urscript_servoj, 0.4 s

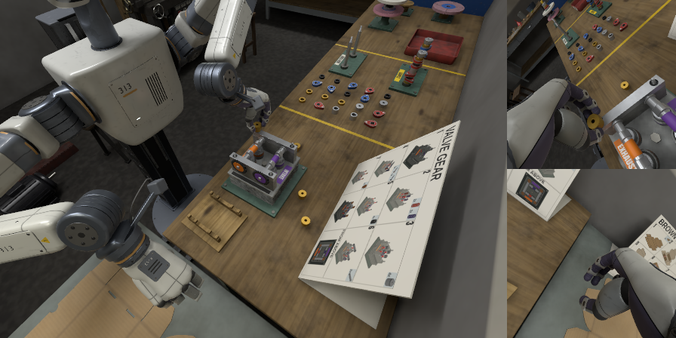R joints 103 65 -96 112 71 -68 49, 564 -285 136, 0 0 -100, 100 5 -1, 24, tips 15 27 124, 23 66 126, 7 67 125, -9 40 66, -21 39 59. L joints 136 16 -125 113 116 -95 161, 434 138 166, 1 0 -100, -7 -100 0, 20, tips 14 -26 125, 24 -61 126, 7 -62 126, -10 -40 66, -22 -39 60. Torso joints 625. Camera 766 -271 657, -40 44 -80, 80 60 -6
servoj([1.8032, 1.1333, -1.6783, 1.9567, 1.2312, -1.1810, 0.8510]) # right
rq_move(190) # right
set_thumb([0.015, 0.027, 0.124]) # right
set_index([0.023, 0.066, 0.126]) # right
set_middle([0.007, 0.067, 0.125]) # right
set_ring([-0.009, 0.040, 0.066]) # right
set_little([-0.021, 0.039, 0.059]) # right
servoj([2.3820, 0.2749, -2.1885, 1.9704, 2.0179, -1.6633, 2.8061]) # left
rq_move(201) # left
set_thumb([0.014, -0.026, 0.125]) # left
set_index([0.024, -0.061, 0.126]) # left
set_middle([0.007, -0.062, 0.126]) # left
set_ring([-0.010, -0.040, 0.066]) # left
set_little([-0.022, -0.039, 0.060]) # left
set_torso([0.625])

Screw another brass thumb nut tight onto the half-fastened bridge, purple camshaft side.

servoj([1.8038, 1.1310, -1.6781, 1.9565, 1.2311, -1.1823, 0.8526]) # right
set_thumb([0.015, 0.028, 0.124]) # right
servoj([2.4253, 0.4543, -2.1373, 2.2390, 1.6292, -1.4816, 2.3271]) # left
rq_move(246) # left
set_thumb([0.016, -0.041, 0.121]) # left
set_index([0.023, -0.055, 0.124]) # left
set_middle([0.006, -0.055, 0.124]) # left
set_ring([-0.010, -0.040, 0.063]) # left
set_little([-0.021, -0.039, 0.057]) # left
